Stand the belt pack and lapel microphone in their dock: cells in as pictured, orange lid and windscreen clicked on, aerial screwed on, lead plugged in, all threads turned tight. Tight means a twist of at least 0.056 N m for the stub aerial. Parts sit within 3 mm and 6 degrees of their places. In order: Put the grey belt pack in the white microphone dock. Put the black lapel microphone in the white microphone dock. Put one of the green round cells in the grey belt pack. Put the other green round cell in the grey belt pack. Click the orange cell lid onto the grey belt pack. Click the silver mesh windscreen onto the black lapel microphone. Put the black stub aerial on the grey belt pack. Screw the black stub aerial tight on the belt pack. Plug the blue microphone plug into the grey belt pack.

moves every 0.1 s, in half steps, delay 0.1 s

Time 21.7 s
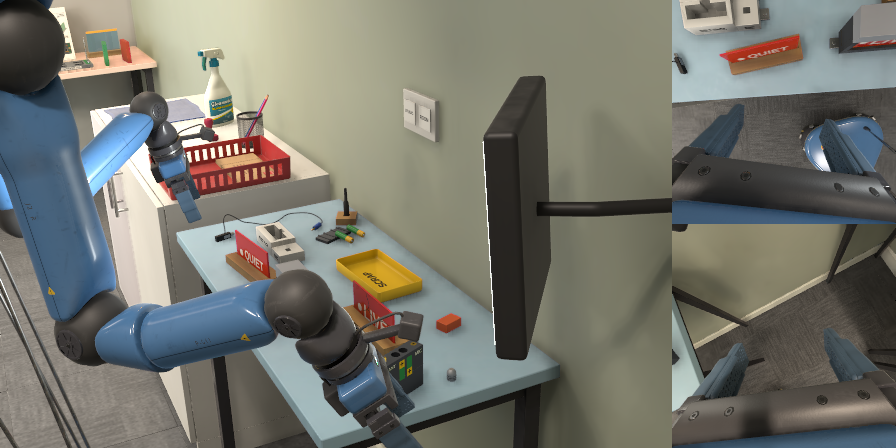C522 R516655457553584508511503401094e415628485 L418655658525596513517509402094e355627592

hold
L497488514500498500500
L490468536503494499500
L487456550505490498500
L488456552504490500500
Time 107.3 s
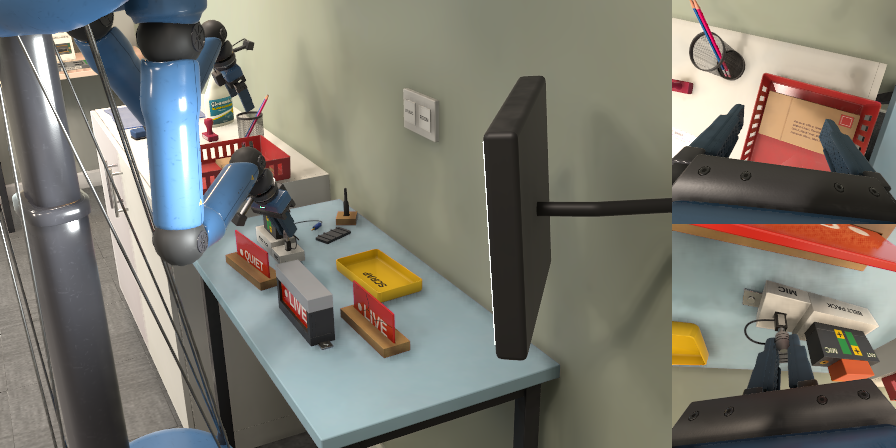C522 R463689700530587540419500559015e421648601 L425643837522590537549522416094e385631752

hold
hold
R500508500
R500516500
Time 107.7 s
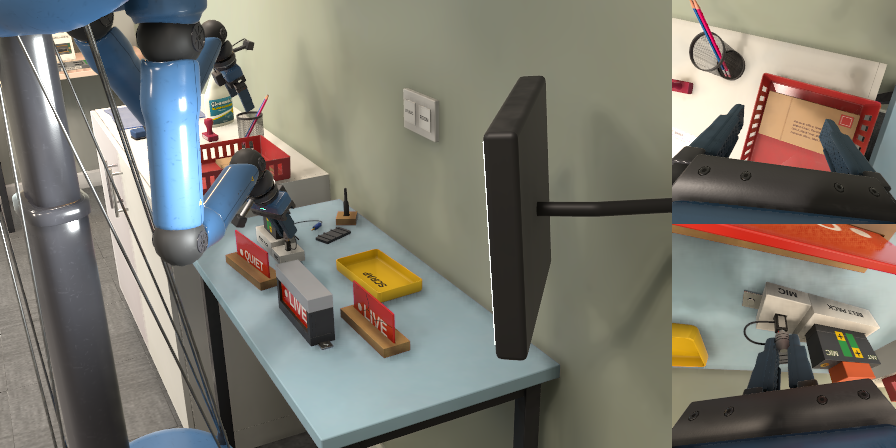C522 R463689700530587540419500559015e421648601 L425643837522590537549522416094e385631752

R501518498
R498520499
R498528499
R498534499
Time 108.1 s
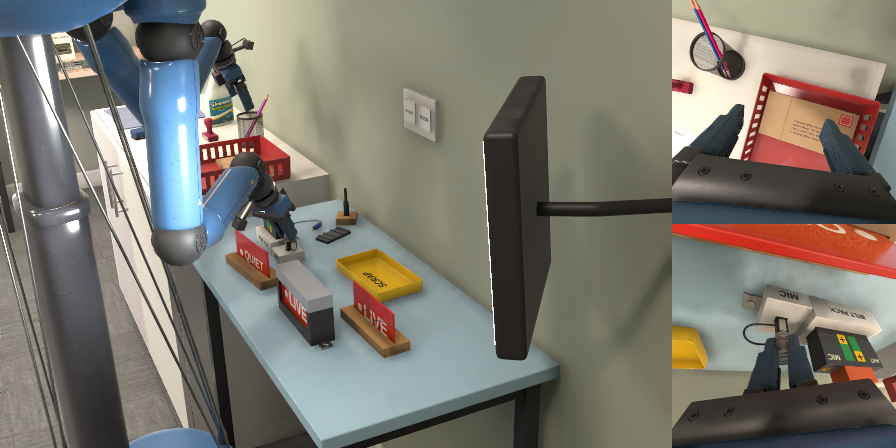C522 R463691700531586541419500559015e421648600 L425643836522590537549522416094e385631752

R498536499
R498530499
R498518499
R498508499
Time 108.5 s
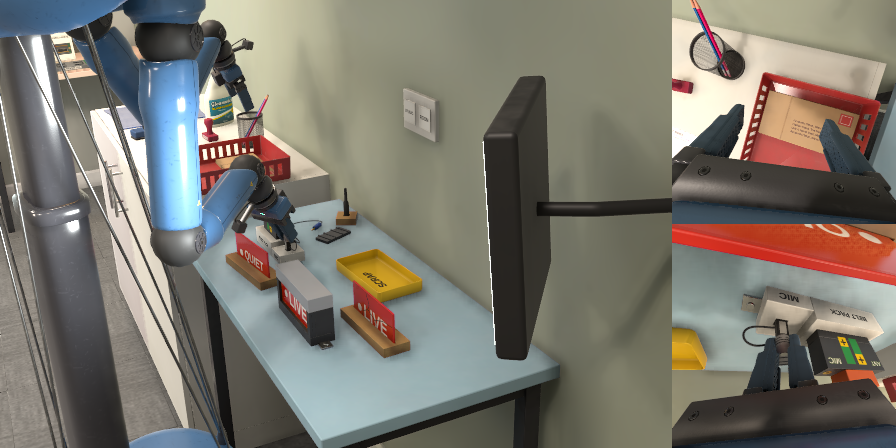C522 R463692700531585542419501559015e420648600 L425643836522590537549522416094e385631752

R498496499
R498488499
R498486499
hold
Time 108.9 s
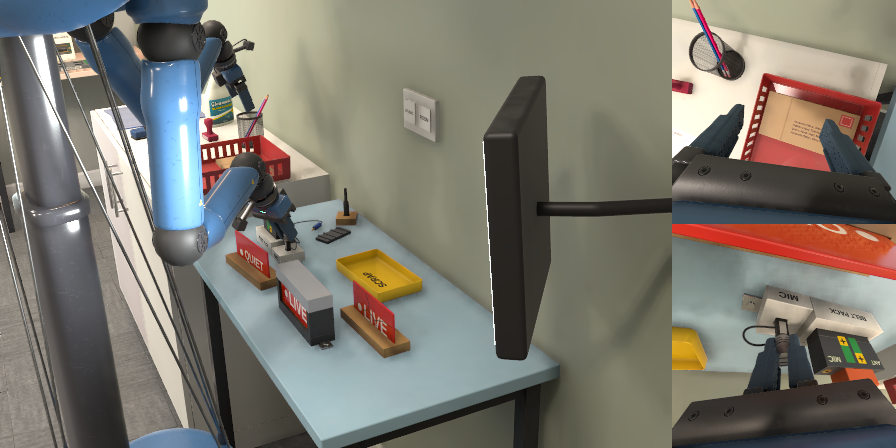C522 R463691700530587540419501559015e421648600 L425643837522590537549522416094e385632753

hold
hold
R498504499
R498508499
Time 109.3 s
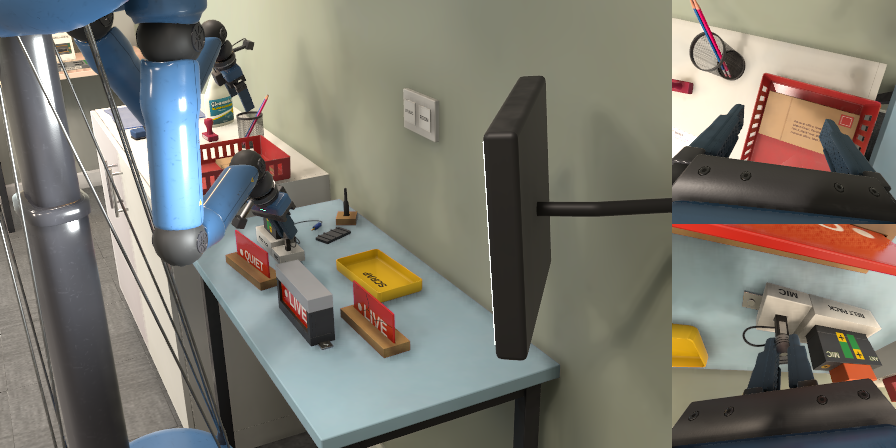C522 R463690700530586540419500559015e421648600 L425643837522590537549522416094e385631752

R498510499
R498508499499500502510
hold
hold
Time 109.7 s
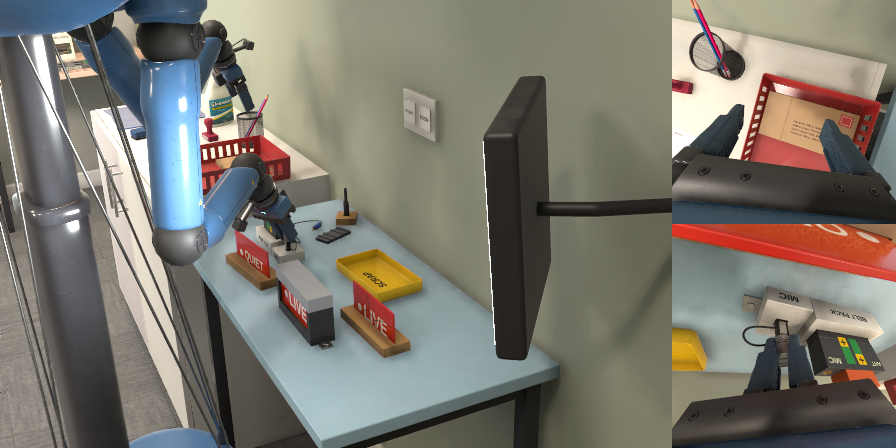C522 R463692700530586540419500559015e421648600 L425643837522590537549522416094e385631752

hold
R500500500500500500500
R500500500
R499496497 L502500496500502500460
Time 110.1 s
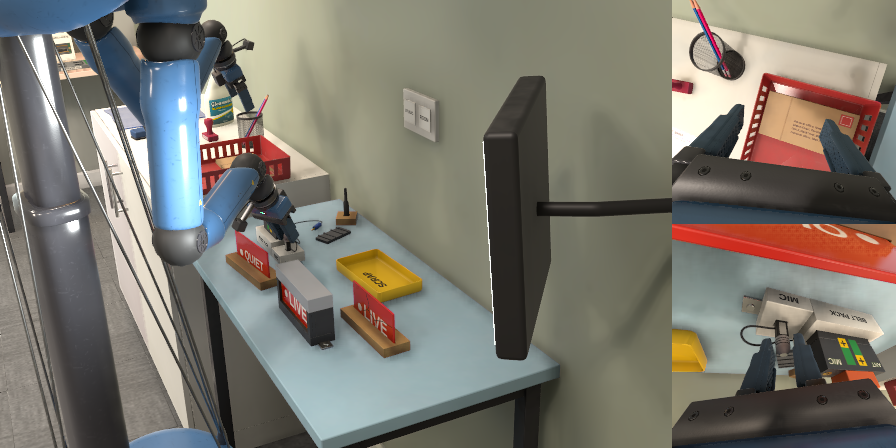C522 R463692700530587540419500559025e421648600 L425643837522590537549522416094e385631752

R497478494 L514502482500514504460
R494460490 L529504468502528510460
R505452487 L536506458501534512460
R519454485 L537506456501534512460
